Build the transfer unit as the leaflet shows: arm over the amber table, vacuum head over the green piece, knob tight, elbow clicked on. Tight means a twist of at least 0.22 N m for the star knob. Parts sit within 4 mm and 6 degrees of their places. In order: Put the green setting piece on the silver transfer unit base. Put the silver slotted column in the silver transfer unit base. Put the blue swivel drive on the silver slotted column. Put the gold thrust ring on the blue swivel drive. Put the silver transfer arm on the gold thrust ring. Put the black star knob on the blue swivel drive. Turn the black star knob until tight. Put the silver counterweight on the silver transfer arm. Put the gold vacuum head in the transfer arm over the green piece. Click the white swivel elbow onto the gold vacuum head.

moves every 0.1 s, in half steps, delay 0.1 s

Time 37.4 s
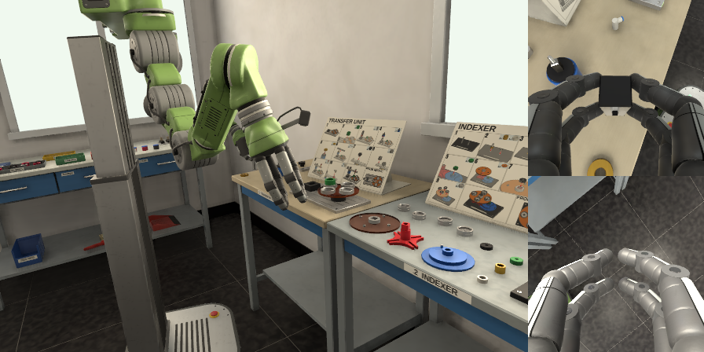C515 R508549400533593485485490402004t518490647i518510647m482510647r482490647e452533462 L480581658555571456438500422024t518519646i518479646m482479646r482520646e408544618

L549478443500484500500
L555488433500470500500
L559494426498462499500
L559496426499460497500
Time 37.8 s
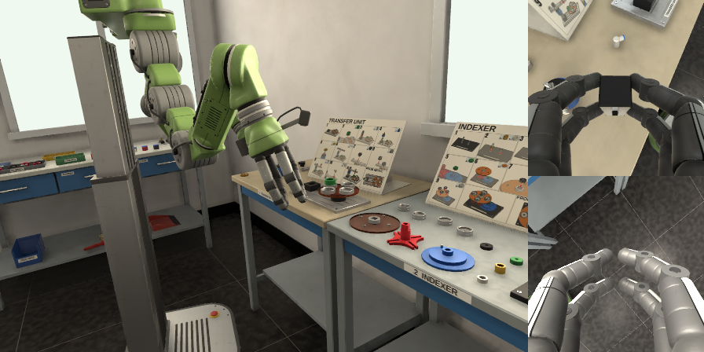C515 R508549400533593485485490402004t518490647i518510647m482510647r482490647e452533462 L489578648559571462446500416024t518519646i518479646m482479646r482520646e406546611

L561500427499458497500
L561500427501458498500
L561500427501460498500
L561498427499460497500
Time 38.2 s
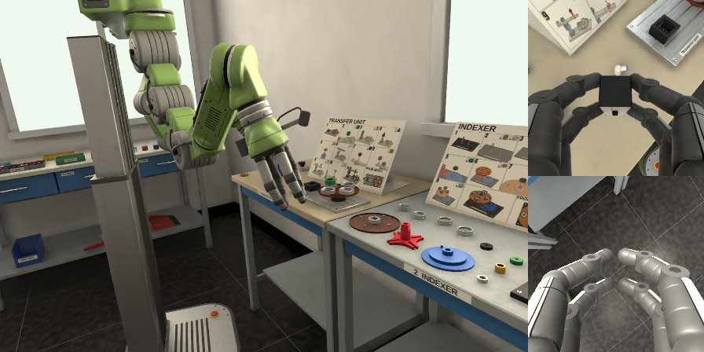C515 R508549399533593485485490402004t518490647i518510647m482510647r482490647e452533462 L502577633567571481473500404024t518519646i518479646m482479646r482520646e397547602

L561498427498460499500
L563498426499460497500
L563498426501460498500
L565498425501460498500
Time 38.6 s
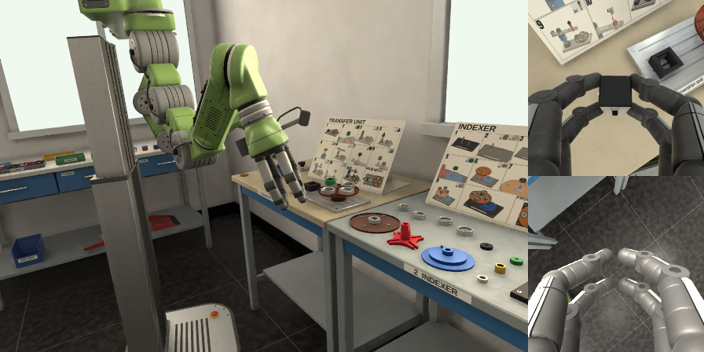C515 R508549399533593485485490402004t518490647i518510647m482510647r482490647e452533462 L515577618570571500500500400024t518519646i518479646m482479646r482520646e396547603

L565496425499460497500
L563500426499460497500
L561504430498460499500
L557506434498464499500
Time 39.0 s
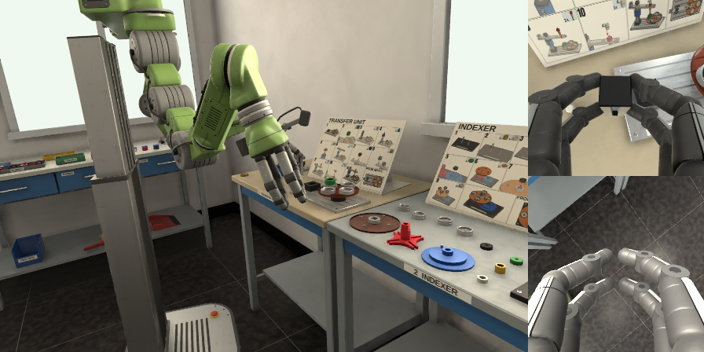C515 R508549399533593485485490402004t518490647i518510647m482510647r482490647e452533462 L530578601567571523532500405024t518519646i518479646m482479646r482520646e415546601

L541512448498476499500
L524518468500486500500
L508514486
hold
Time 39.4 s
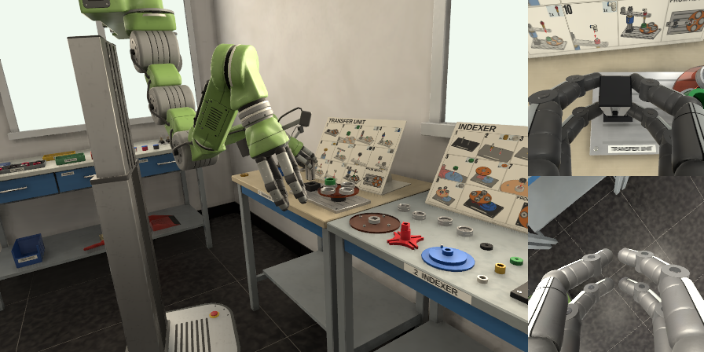C515 R508549399533593485485490402004t518490647i518510647m482510647r482490647e452533462 L537581592563571533546500411024t518519646i518479646m482479646r482520646e425544596

hold
hold
L499508502
L499516502
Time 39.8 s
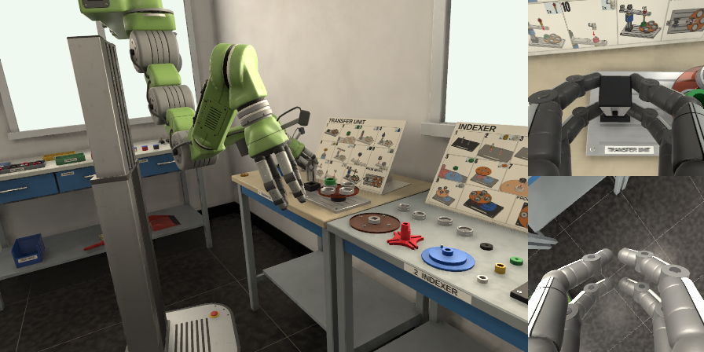C515 R508549399533593485485490402004t518490647i518510647m482510647r482490647e452533462 L538581592562571533547500412024t518519646i518479646m482479646r482520646e425543596

L499516502
L497514501499500497500
L496520502
L496528502
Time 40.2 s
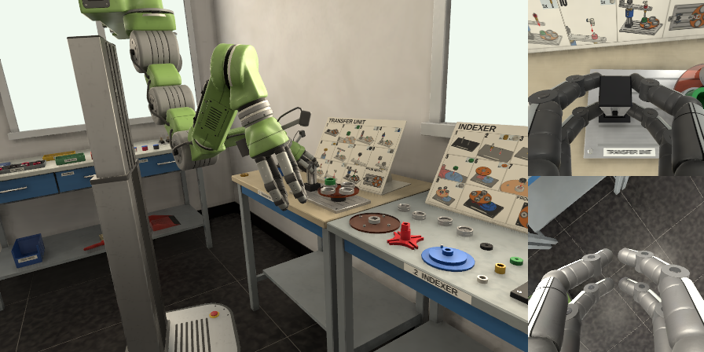C515 R508549399533593485485490402004t518490647i518510647m482510647r482490647e452533462 L538585592563570533547500412024t518519646i518479646m482479646r482520646e425544596

L497526501
L497522501
L497512501
hold
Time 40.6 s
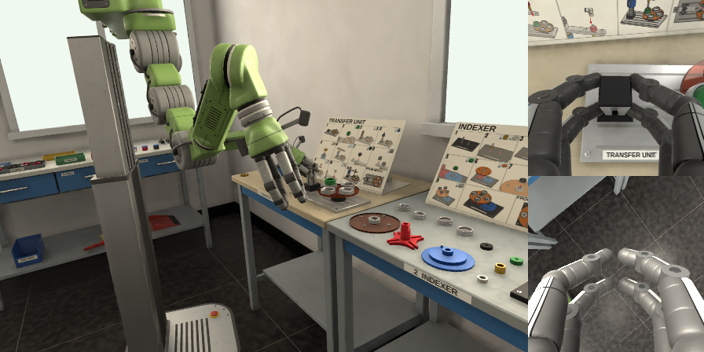C515 R508549399533593485485490402004t518490647i518510647m482510647r482490647e452533462 L538590592563570533547500412024t518519646i518479646m482479646r482520646e425545596

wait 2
Lt500488496i500517494m500516495r500485495
Lt500496499i500506499m500506499r500495499
Lt500501500i500499500m500499500r500501500
Lt500501500i500499500m500499500r500501500
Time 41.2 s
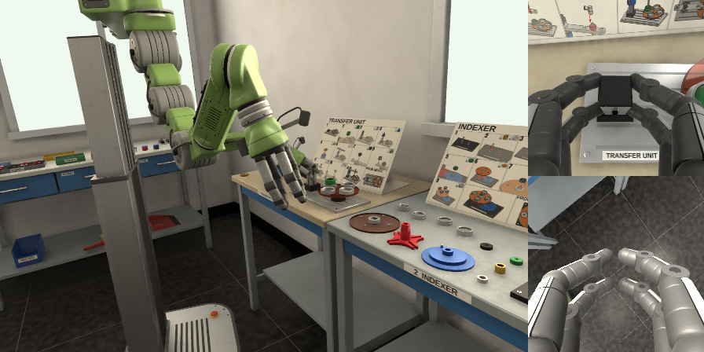C515 R508549399533593485485490402004t518490647i518510647m482510647r482490647e452533462 L538590592563570533547500412026t518520647i518478646m482479646r482521646e425545596

Lt500501500i500498500m500498500r500501500
Lt500502500i500498500m500498500r500502500
Lt500506500i500494500m500494500r500505500
L499498502t500510500i500491500m500491500r500510500
Li500493500m500493500r500508500
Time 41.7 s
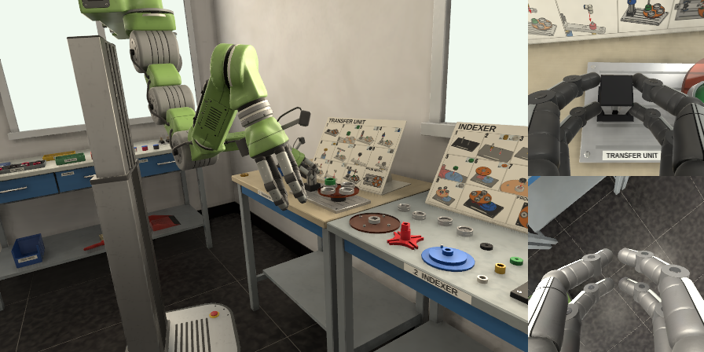C515 R508549399533593485485490402004t518490647i518510647m482510647r482490647e452533462 L538591592563570533547500412033t518524647i518475646m482475646r482524646e425545596

hold
hold
hold
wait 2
R497492501e501496498 L497494501e503500499
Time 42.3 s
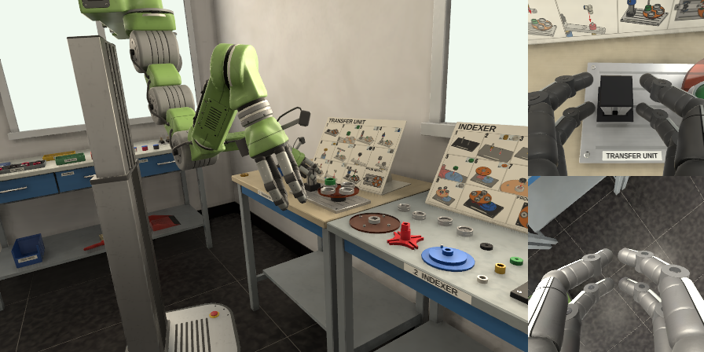C515 R508549399533593485485490402004t518490647i518510647m482510647r482490647e452533462 L538591592563570533547500412048t518532647i518468646m482468646r482532646e425545596

R497480501e501482498 L497480501e503486499
R496464502e501468498 L499462502e503472499
R496448502e502458497 L499448502e503462499
R496452502e502460497 L496456502e503462499
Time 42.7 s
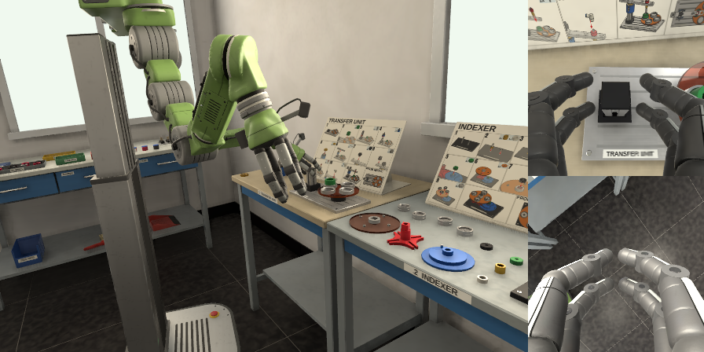C515 R508544399533593485485490402004t518490647i518510647m482510647r482490647e452530462 L538585592563570533547500412048t518532647i518468646m482468646r482532646e425542596

R499458502e501462498 L496462502e503462499
R498464503e500464500 L497464501e503464499
R499464502e500464500 L500466500e503464499
R497476501e498470503 L499478502e503466499
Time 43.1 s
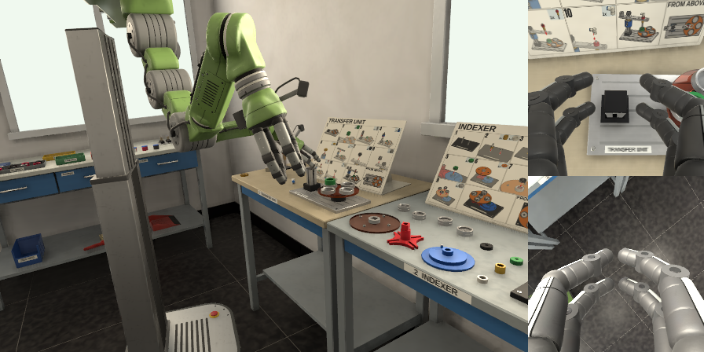C515 R508535399533593485485490402004t518490647i518510647m482510647r482490647e453522462 L538577592563570533547500412048t518532647i518468646m482468646r482532646e425535596

hold
hold
hold
L497496501
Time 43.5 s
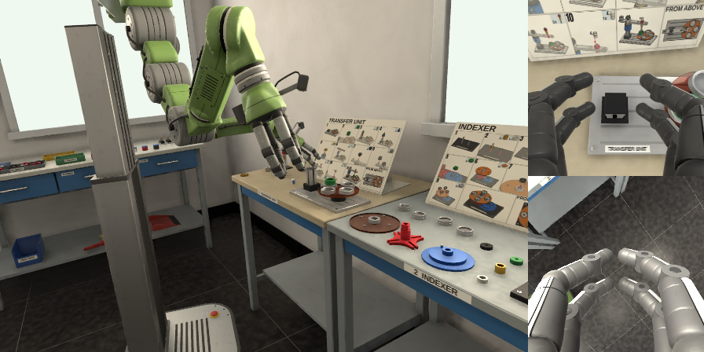C515 R508534399533593486485490402004t518490647i518510647m482510647r482490647e452518462 L538576592563570533547500412048t518532647i518468646m482468646r482532646e425530596

Lm500499500
L495484509t500506500i500494500m500494500r500506500
L490464520t500511500i500488500m500488500r500512500
L479458546496500507500t500514500i500486500m500486500r500514500
L468470576491496518500
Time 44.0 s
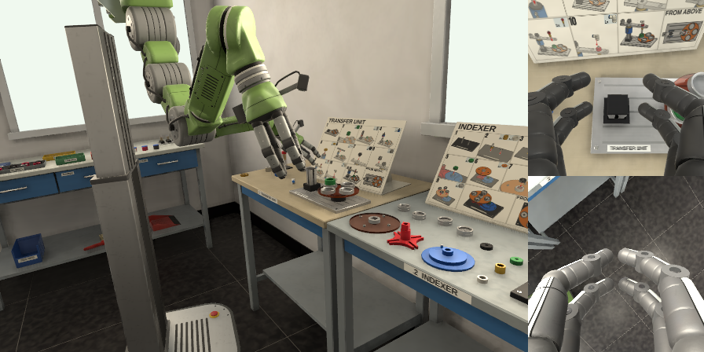C515 R508534399533593486485490402004t518490647i518510647m482510647r482490647e452518462 L537573593563570533547499411059t518538647i518463647m482463646r482537646e424531597

L461488596487494525500
L460500604483494527500
R498498503 L460508604483494527500
L458510603483494527500
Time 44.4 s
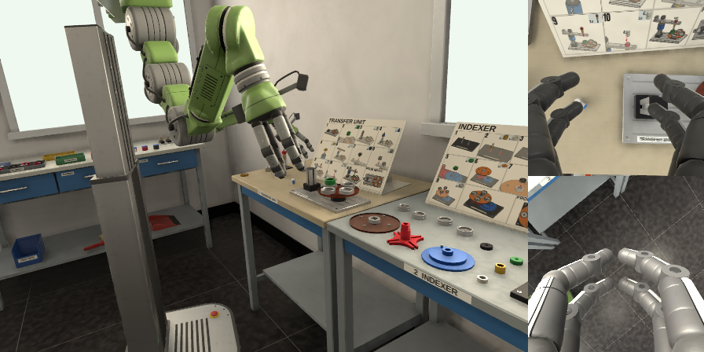C515 R508534399533593486485490402004t518490647i518510647m482510647r482490647e452518462 L530570610551581528549499413078t518547647i518454647m482453646r482546646e422529602

L458512601483494527500
L458512603483494527500
L458510603483494527500
L458510603483492527500
